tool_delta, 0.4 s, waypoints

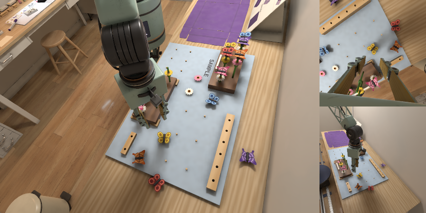R -108 570 318, 0 100 1, -89 0 -45, 60. Base. Camera 1531, -13 83 54, 99 15 0

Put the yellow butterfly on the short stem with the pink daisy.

R523500525499501436500 B500500500
